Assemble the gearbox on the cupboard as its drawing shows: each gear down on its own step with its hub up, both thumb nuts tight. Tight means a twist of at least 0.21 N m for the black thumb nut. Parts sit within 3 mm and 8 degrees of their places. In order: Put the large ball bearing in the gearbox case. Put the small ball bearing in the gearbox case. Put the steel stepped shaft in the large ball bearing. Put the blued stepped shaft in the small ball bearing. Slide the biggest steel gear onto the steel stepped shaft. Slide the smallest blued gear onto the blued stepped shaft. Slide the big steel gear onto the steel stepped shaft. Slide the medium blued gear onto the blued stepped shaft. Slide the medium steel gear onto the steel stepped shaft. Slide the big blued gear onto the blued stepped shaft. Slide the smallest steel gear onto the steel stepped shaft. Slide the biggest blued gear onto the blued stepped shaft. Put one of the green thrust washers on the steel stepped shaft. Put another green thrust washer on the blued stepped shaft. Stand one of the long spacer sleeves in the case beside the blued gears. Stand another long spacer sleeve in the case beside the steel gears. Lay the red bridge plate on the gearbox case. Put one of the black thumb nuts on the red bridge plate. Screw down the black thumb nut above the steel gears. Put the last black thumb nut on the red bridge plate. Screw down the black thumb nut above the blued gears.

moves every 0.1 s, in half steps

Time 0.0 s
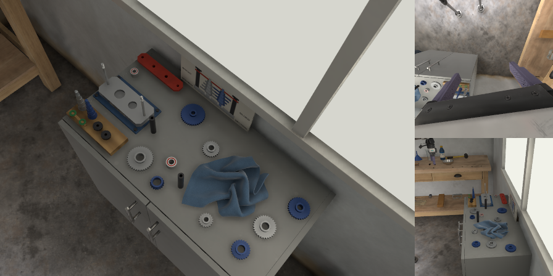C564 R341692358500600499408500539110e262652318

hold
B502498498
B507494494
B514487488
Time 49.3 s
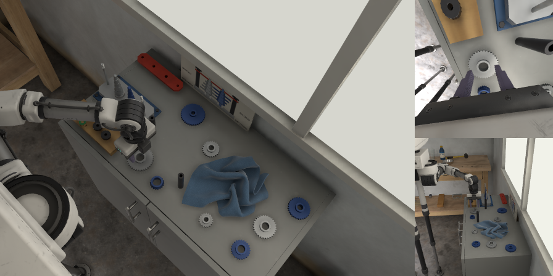C564 R467762362500600500568500574048e376697359

R500516500
hold
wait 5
R502498501
hold
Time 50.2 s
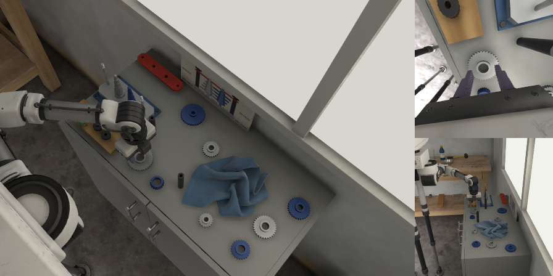C564 R467763362500600500568500574048e376698359

hold
hold
R498512499
R498524499
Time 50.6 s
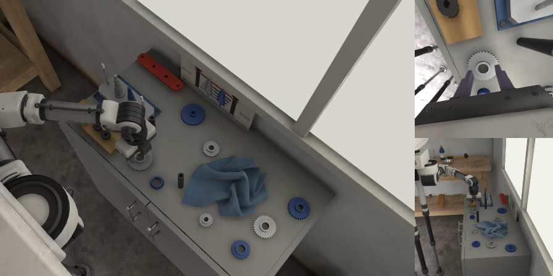C564 R467764362500600500568500574048e377699359

R498530499
R500528500
R501516498
R501506498
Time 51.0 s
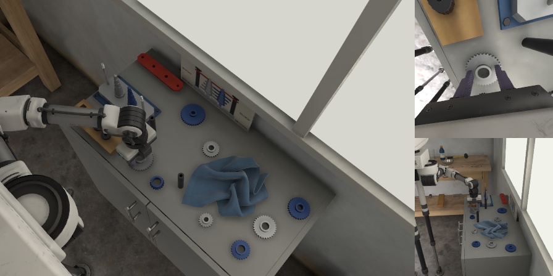C564 R467769362500600500568500574048e377701358

hold
R500500500500500500460
R500500500500500500460
R500500500500500500460
hold
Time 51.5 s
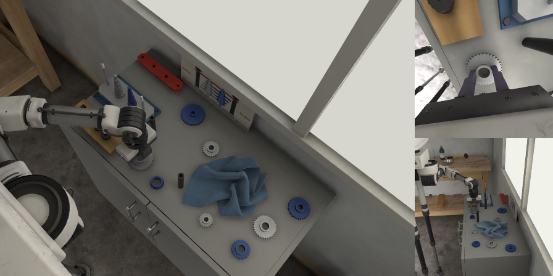C564 R467769362500600500568500574036e377702358

R500500500500500500464
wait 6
R500490500
R499478502
R499458504
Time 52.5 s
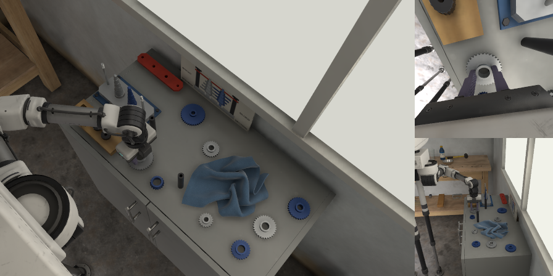C564 R467767362500600500568500574036e377701359

R497440510
R489420525
R485410539
R479414556e487450494
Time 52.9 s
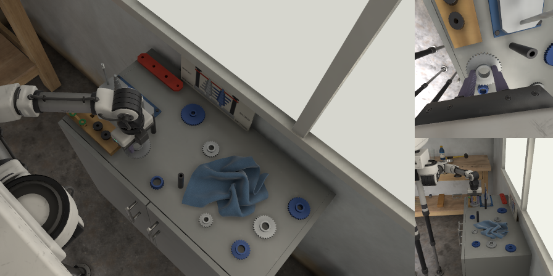C564 R465752367500600500568500574036e375693358

R475422566e490450494
R472430573
R469436579
R468440583
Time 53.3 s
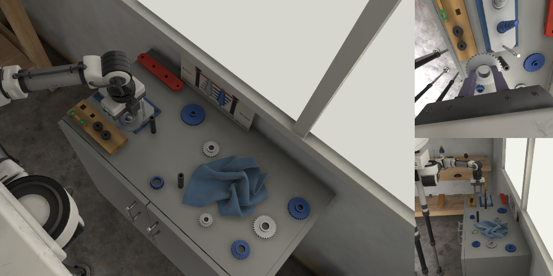C564 R460737382500600500568500574036e373685357

R468444583
R468446583e510468506
R470448585502500501500e509470508
R468458586e514478512
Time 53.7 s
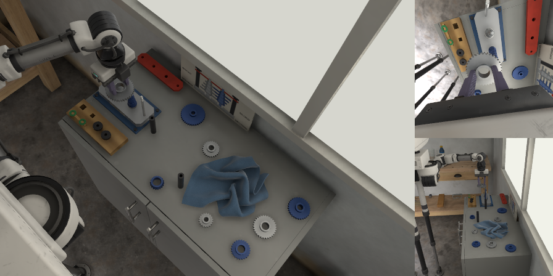C564 R454726400500600500568500574036e374679358

R468474583e515486513
R473504569e515498513
R481528550
R489542528
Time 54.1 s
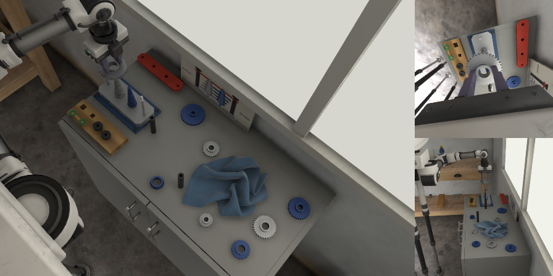C564 R449725414500600500567500574036e377679360

R495542512
R499532502
R501520498
R500510500
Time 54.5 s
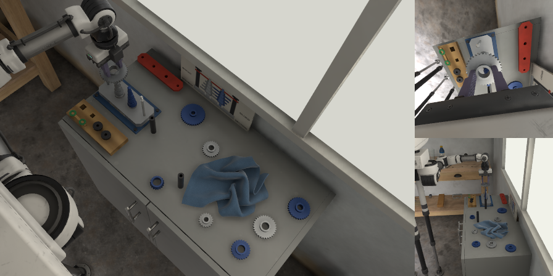C564 R448733416500600500567500574036e377683360

R500504500
hold
hold
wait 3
R500508500
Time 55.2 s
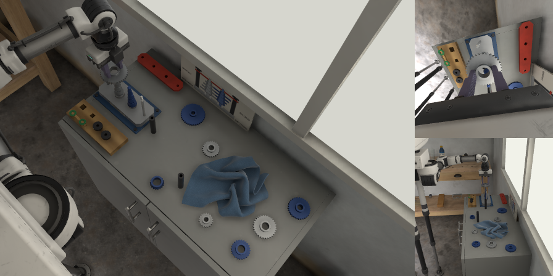C564 R448734416500600500567500574036e377683360

R500520500
R500540500e498514499
R500556500
R500566500
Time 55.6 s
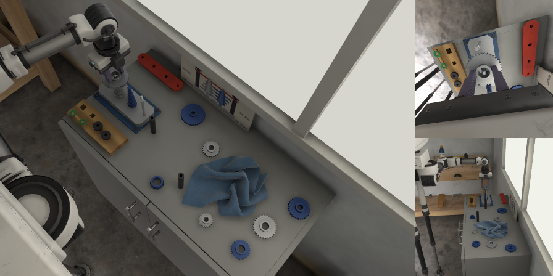C564 R448742416500600500568500574036e376687360

R501564498
R500548500501500498500
R498530499
hold
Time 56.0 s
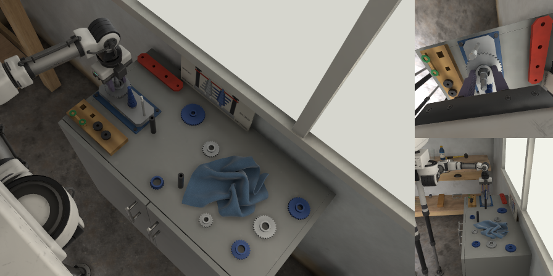C564 R448753416500600501568499574036e376693360

R500502500
hold
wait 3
R500500500
R500504500
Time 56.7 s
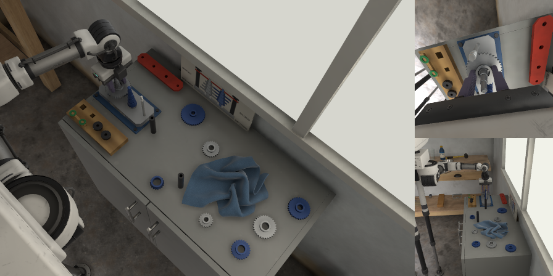C564 R448754416500600501568499574036e376694360

R500506500e500496500
R500506500
R500508500
R500510500
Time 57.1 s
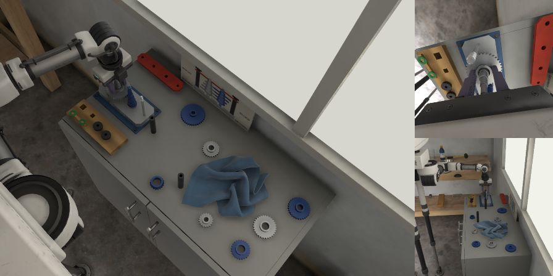C564 R448756416500600501568499574036e376694360

R500508500
R500506500
R500506500
R500508500
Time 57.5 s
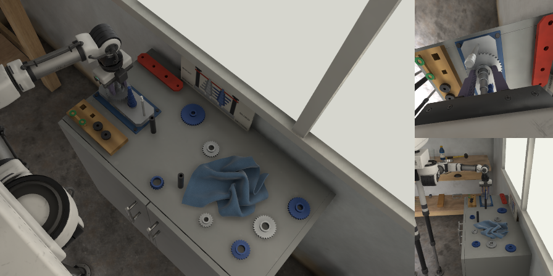C564 R448757416500600501568499574036e376695360

R500508500
R500506500
hold
hold
R500502500500500500510
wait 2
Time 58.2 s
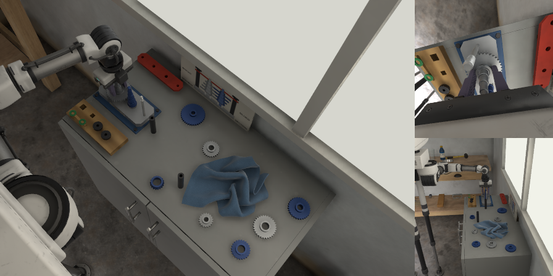C564 R448759416500600501568499574036e377696360

hold
hold
hold
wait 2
R500488500
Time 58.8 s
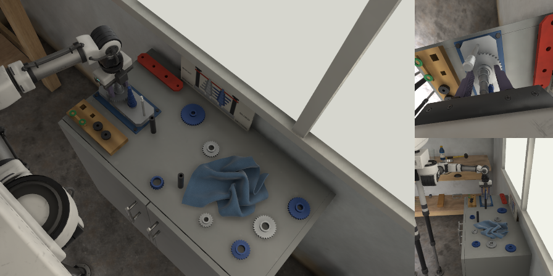C564 R448759416500600501568499574046e377696360

R500474500
R500456497
R504440493e499468502
R510420479e494456500
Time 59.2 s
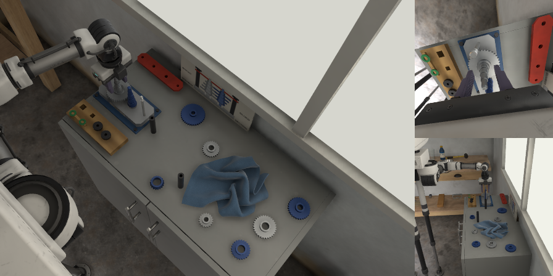C564 R448752416500600501568499574046e376692360

R518408463e493450499
R528420437e493464496
R538436419
R544468406
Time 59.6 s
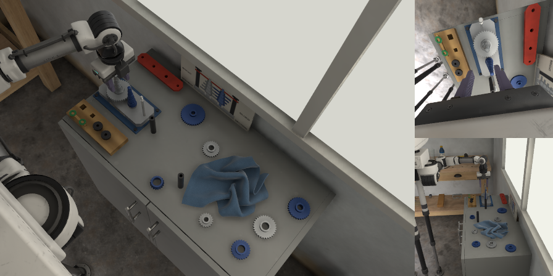C564 R454734404500600501568499574046e375684359

R549488400497500500503e502492501
R550506398e506492505
R549516397
R549520397
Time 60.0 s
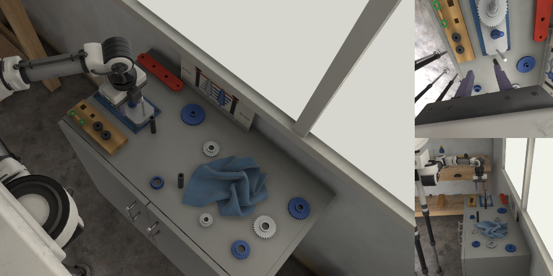C564 R463734383500600501567500574046e375683359

R549524397500500500503
R549528400e532508527
R548534401e541508532
R546542403
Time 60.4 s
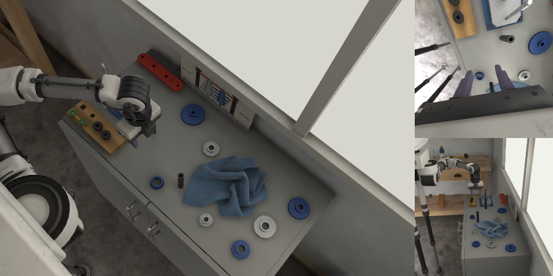C564 R473739361500600501567499574049e382685365

R544552409
R537566423
R530576441
R517570465498500499500
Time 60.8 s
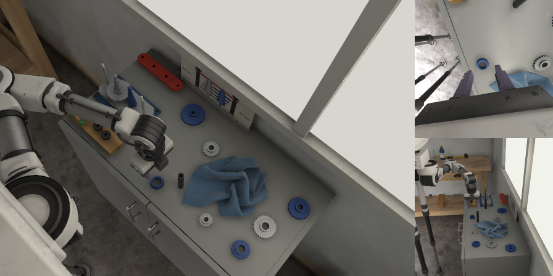C564 R480752345500600501567500574049e394692372

R509556484
R501542496
R500532500
R499518502
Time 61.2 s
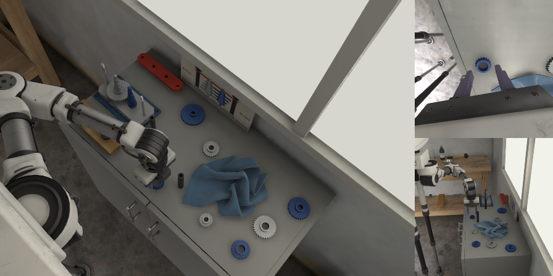C564 R481762343500600500567500574049e395698372

R500506500
hold
hold
hold
R500510500
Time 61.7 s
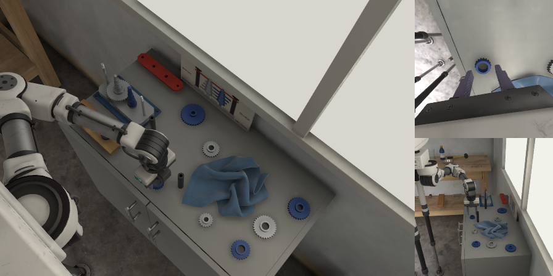C564 R481763343500600500567500574049e395698372

R498522499
R497528500
R496526499e500504497
R498516499
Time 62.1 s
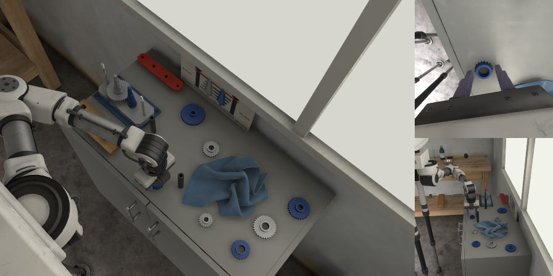C564 R480768342500600500567500574049e395700371

hold
R500502500
R500500500500500500460
R500500500500500500460
R500500500500500500460
hold
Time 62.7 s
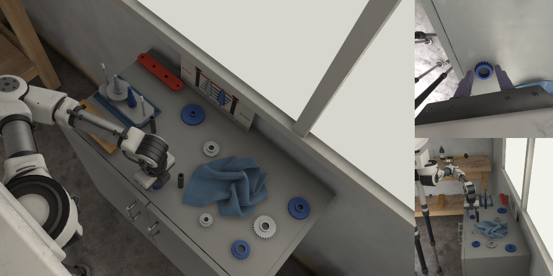C564 R481769342500600500567500574041e395700371

hold
R500500500500500500464
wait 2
R500490500
R499476504
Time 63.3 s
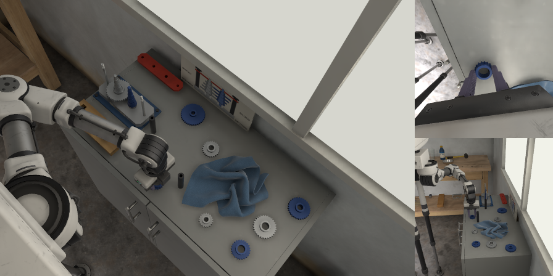C564 R481769342500600500567500574035e395700371

R494458516
R488444529
R481434552
R474432573
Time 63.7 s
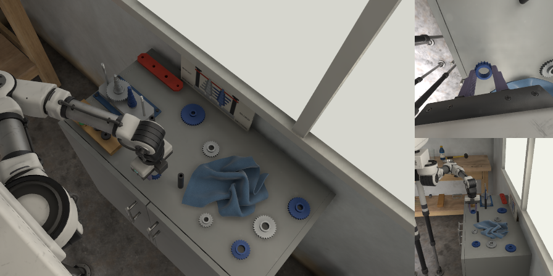C564 R478757349500600500567500574035e390693369

R470434585
R468438586
R469442589
R467444590
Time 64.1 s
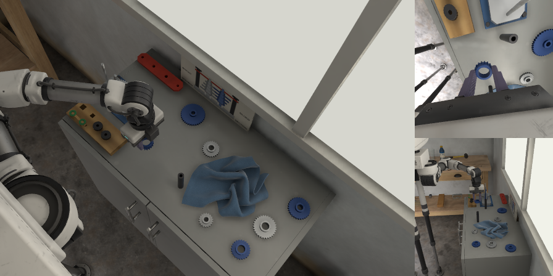C564 R472744367500600500567500574035e381686364

R467444590e482464484
R467444590
R466448592
R466452592499500502500
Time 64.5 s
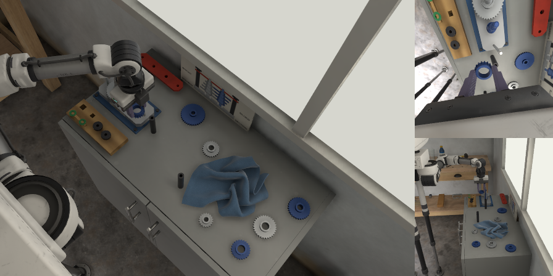C564 R467734384500600500567500574035e378680362

R466464592e507480504
R471478586
R478502566
R486522541
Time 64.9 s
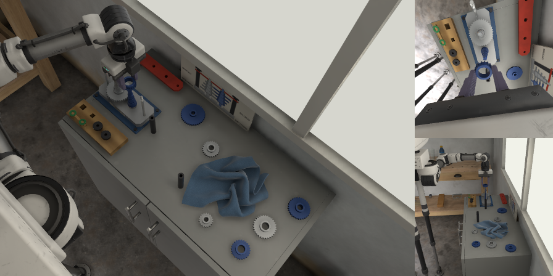C564 R460728403500600499567501574035e380678363

R494530519
R498524506
R500514500
R500508500
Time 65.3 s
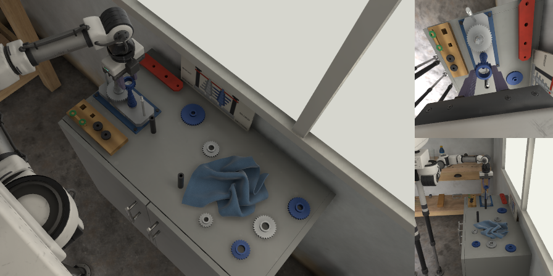C564 R459733406500600499567501574035e380681363

hold
hold
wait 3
R500508497
R498520496500502500500
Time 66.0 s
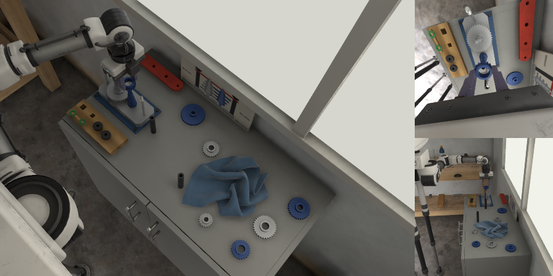C564 R459734406500600500567501574035e380681363

R498542496501506498500
R500560497501508498500e494524498
R500568500501508498500
R500564503501508498500
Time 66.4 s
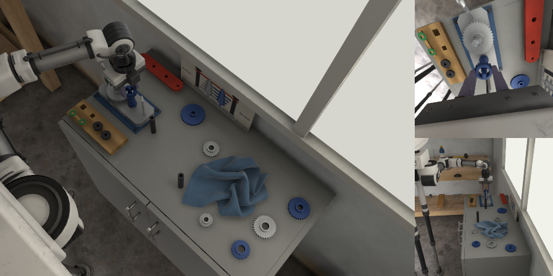C564 R459745406500600500571500570035e379687362

R502550501500506500500
R500532500500504500500
hold
hold
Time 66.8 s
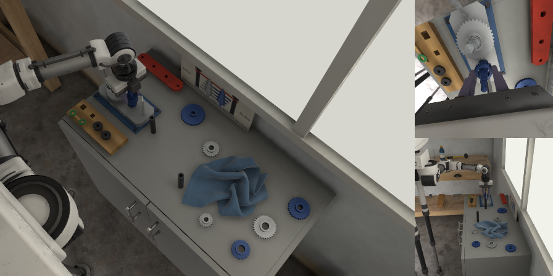C564 R459753406501600500573499568035e379691362

R500500500
hold
hold
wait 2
R498502499
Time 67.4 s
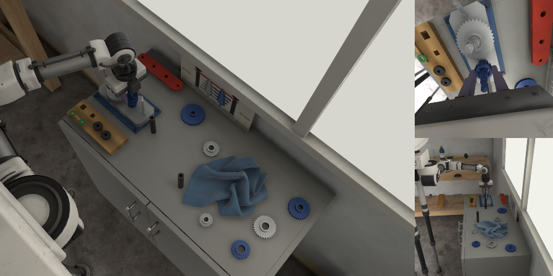C564 R459753406501600500573499568035e379691362

R498504499
R500508500
R500510500
R500510500
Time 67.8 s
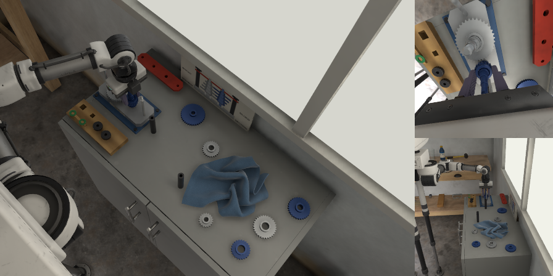C564 R459755406501600500573499568035e379692362

R500510500
R500510500
R500510500
R500508500
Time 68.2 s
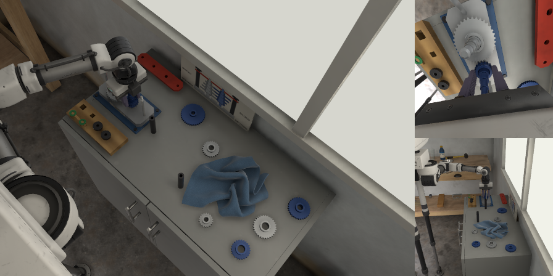C564 R459757406501600500573499568035e379693362

R500508500
R500510500e502496501
R500508500e502496501
hold
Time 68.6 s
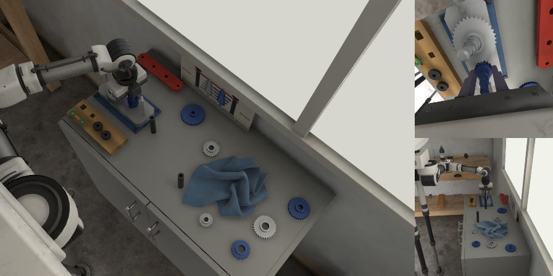C564 R459759406501600500573499568035e379693362

hold
R500500500
hold
hold
hold
R500500500500500500511
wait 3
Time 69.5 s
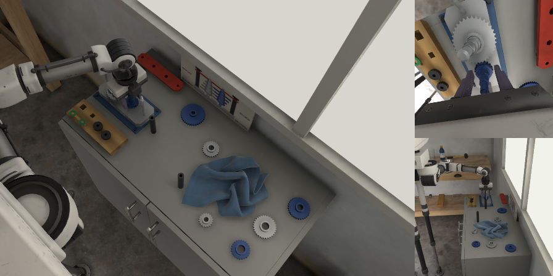C564 R459759406501600500573499568046e379693362

hold
hold
R500490500
R501478498
R509464492
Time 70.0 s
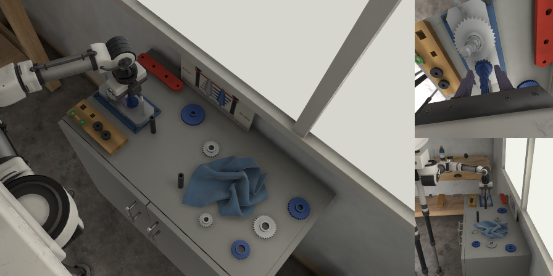C564 R459755405501600500573499568046e379692362

R521456481
R543456463
R562466443e524478521
R574478432
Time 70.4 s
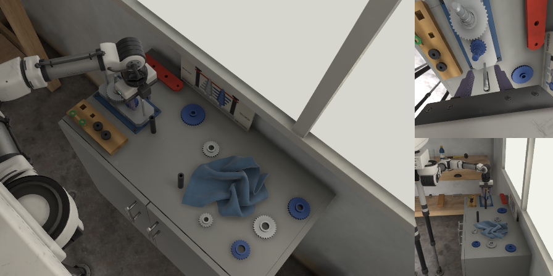C564 R469747396501600501573499568046e382688365

R579488426500498500500
R581496427
R581502427500498500500e559502535
R581504427e569498536
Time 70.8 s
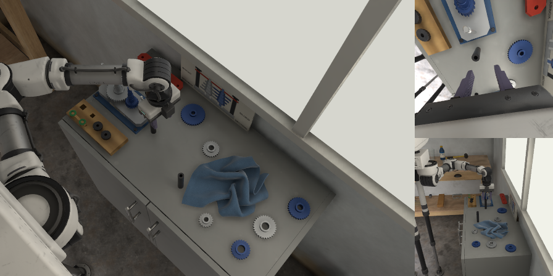C564 R486746381500600501572499569046e393688371

R581504424498498499500e574502534
R581506424498496499500e578508532
R579506426e587506530
R581504427e593506527
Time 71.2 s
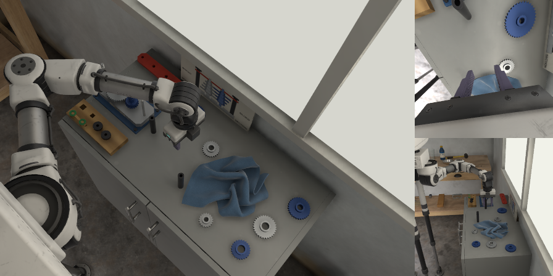C564 R502748364500600501571499570046e410688378

R579506426e597506522
R581504427498498499500e602506516
R579506426e604508510
R579504426500498500500e610504504
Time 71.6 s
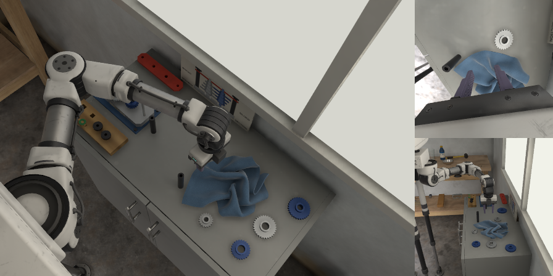C564 R516748351500600500570500571046e431690382

R579506426500498500500e609504499
R581504427498498499500e608508490
R581504427498498499500e605504485
R579506426
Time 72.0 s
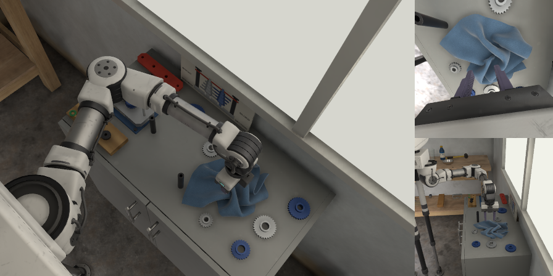C564 R533749335500600500569500572046e454690380

R578508425500498500500
R579510426500496500500
R578516427e596510459
R574524432e589510455
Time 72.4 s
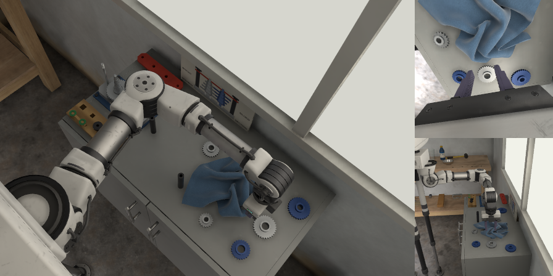C564 R551753317499600500568500574046e476692372

R566530438e573512457
R545536457e549518468
R524536478e523518483
R508534494e505518494
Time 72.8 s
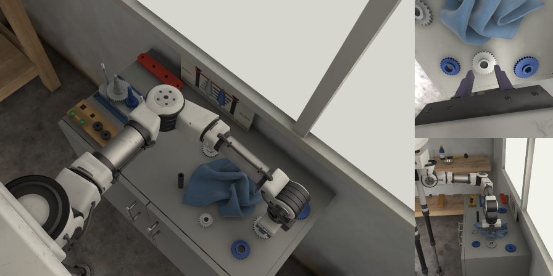C564 R559760310499600501568500574046e487696365

R503528500e498514499
R500518500
hold
hold
hold
